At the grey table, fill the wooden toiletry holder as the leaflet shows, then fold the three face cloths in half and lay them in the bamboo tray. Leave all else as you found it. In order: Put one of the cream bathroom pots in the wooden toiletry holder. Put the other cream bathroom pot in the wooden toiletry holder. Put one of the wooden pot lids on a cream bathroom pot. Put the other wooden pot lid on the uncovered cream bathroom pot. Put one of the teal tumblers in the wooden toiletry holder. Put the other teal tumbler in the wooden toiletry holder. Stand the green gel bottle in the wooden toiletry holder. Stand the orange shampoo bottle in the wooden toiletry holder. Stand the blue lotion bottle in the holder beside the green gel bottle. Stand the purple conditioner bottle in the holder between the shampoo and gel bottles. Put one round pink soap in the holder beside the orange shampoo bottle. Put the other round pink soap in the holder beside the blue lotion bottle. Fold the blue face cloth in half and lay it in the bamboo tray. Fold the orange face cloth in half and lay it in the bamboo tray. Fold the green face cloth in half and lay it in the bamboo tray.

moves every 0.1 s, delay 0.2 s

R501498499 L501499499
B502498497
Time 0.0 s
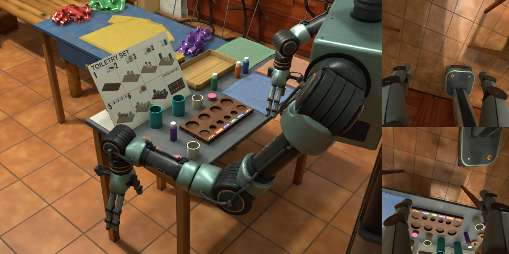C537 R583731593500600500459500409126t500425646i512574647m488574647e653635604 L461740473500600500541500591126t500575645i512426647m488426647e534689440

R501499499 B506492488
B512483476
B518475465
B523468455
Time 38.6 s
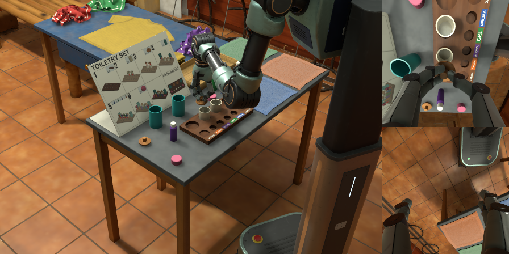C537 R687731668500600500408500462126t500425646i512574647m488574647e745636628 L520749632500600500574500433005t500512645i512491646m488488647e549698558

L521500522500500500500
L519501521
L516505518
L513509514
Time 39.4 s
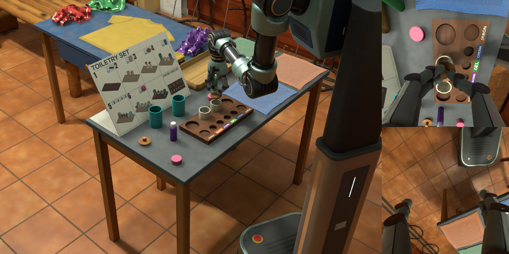C537 R687731668500600500408500462126t500425646i512574647m488574647e745636628 L533755647500600500574500433005t500512645i512491647m488489647e562697573

L500508499
L500502499
hold
hold
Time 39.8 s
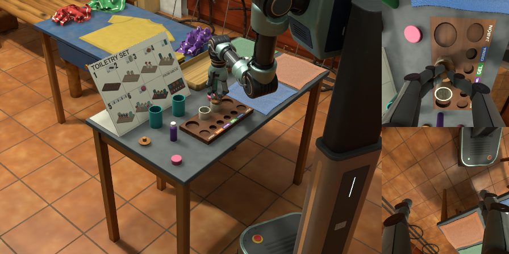C537 R687731668500600500408500462126t500425646i512574647m488574647e745636628 L533759647500600500574500433005t500512645i512491647m488489647e562697573

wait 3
L499499498
hold
hold
L499499499
hold
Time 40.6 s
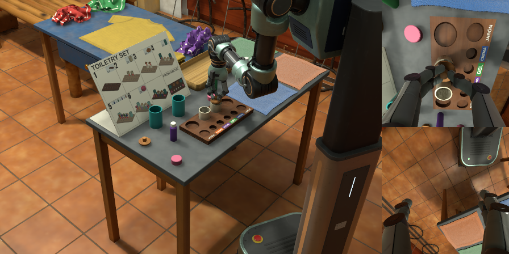C537 R687731668500600500408500462126t500425646i512574647m488574647e745636628 L533759647500600500574500433005t500512645i512491647m488489647e562697573

hold
L500501499
hold
L499501499
L499502499
hold
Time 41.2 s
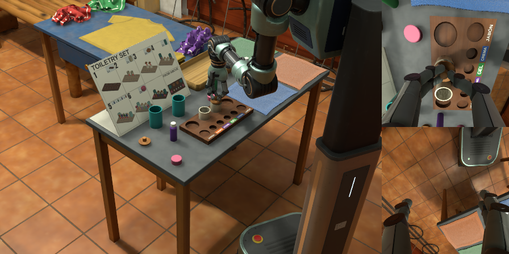C537 R687731668500600500408500462126t500425646i512574647m488574647e745636628 L533760647500600500574500433005t500512645i512491647m488489647e562697573

L500501499
L500502499
L500502499
L499502499
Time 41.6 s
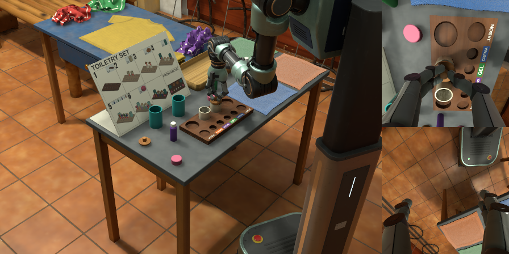C537 R687731668500600500408500462126t500425646i512574647m488574647e745636628 L533761647500600500574500433005t500512645i512491647m488489647e562697573

L499502499
hold
L500501499
hold
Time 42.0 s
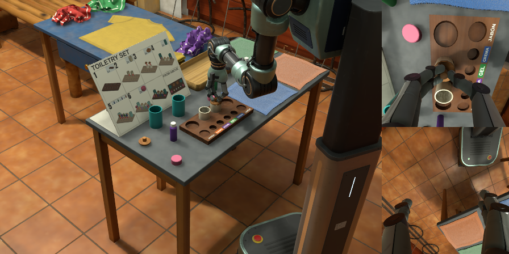C537 R687731668500600500408500462126t500425646i512574647m488574647e745636628 L533762647500600500574500433004t500512645i512491646m488489647e562697573

L499499499
hold
hold
L500500499
hold
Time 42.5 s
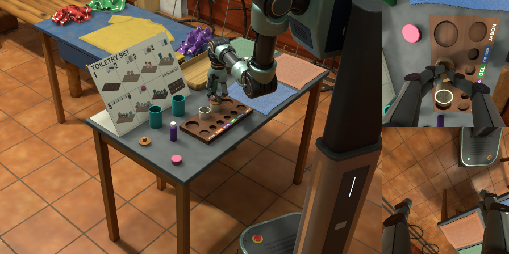C537 R687731668500600500408500462126t500425646i512574647m488574647e745636628 L533762647500600500574500433004t500512645i512492646m488489647e562697573

hold
Lt500495498i500503498m500507497
Lt500498499i500501499m500503499
Lt500501500i500499500m500499500
Lt500501500i500498500m500498500
Lt500503500i500497500m500497500
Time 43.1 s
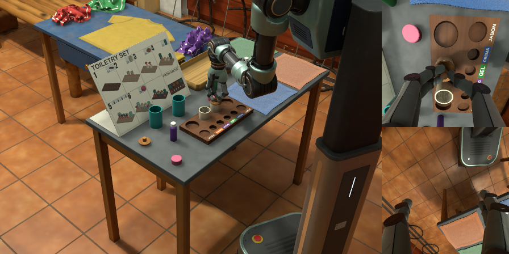C537 R687731668500600500408500462126t500425646i512574647m488574647e745636628 L533762647500600500574500433006t500513645i512491646m488488647e562697573

Lt500504500i500495500m500496500
Lt500508500i500488500m500491500
Lt500506500i500490500m500491500
Lm500492500
